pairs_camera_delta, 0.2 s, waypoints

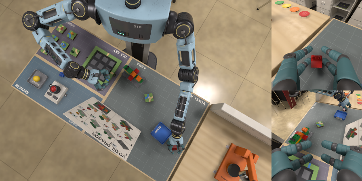R -159 -52 930, 76 24 61, -19 97 -15, 20, tips 19 -18 109, 19 18 109, -19 18 109, -19 -18 109. L 261 393 1032, 7 85 52, -100 9 -1, 21, tips 19 19 131, 19 -18 131, -19 -22 132, -19 22 132. Base. Camera 1115, -1 -15 -99

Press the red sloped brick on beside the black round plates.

R: position x=+0 y=+0 z=+0 grip=+1 thumb thumb_x=+0 thumb_y=-1 thumb_z=+0 index index_x=+0 index_y=+1 index_z=+0 middle middle_x=+0 middle_y=+0 middle_z=+0 ring ring_x=+0 ring_y=+0 ring_z=+0 | L: position x=-7 y=-16 z=-18 rotation rx=+0.1 ry=+0.6 rz=+4.0 grip=+1 thumb thumb_x=+0 thumb_y=+1 thumb_z=+0 index index_x=+0 index_y=-1 index_z=+0 middle middle_x=+0 middle_y=+6 middle_z=-2 ring ring_x=+0 ring_y=-6 ring_z=-2 | base forward=+0 left=+0 turn_left=+0.0
